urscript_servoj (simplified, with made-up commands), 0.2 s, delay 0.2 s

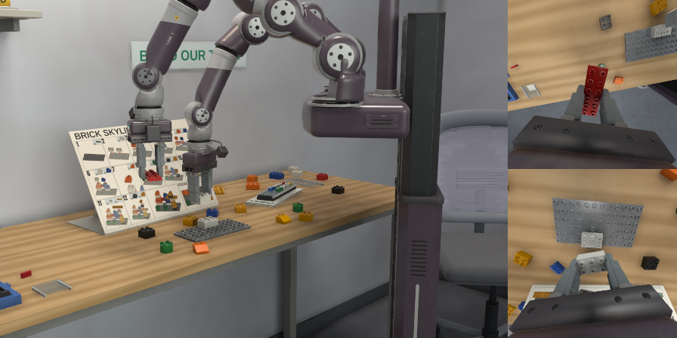R joints -33 52 34 67 -1 27 55, 431 47 870, 0 -1 -100, 36 93 -1, 46. L joints 13 53 -6 103 0 29 109, 482 289 981, 0 0 -100, -85 -52 -1, 31. Torso joints 823. Base. Camera -12 1624 1261, 18 -96 -19, -98 -18 -1
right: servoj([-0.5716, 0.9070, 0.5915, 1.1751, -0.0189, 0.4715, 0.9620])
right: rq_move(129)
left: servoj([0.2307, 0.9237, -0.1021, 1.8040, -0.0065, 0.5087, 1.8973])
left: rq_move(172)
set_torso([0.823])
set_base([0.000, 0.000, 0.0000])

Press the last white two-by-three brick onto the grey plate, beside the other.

right: servoj([-0.6799, 1.1677, 0.4299, 0.9036, 0.0046, 0.6307, 1.2542])
right: rq_move(156)
left: servoj([0.2293, 0.9233, -0.1022, 1.8042, -0.0065, 0.5095, 1.8987])
left: rq_move(255)
set_base([0.000, 0.000, 0.0003])
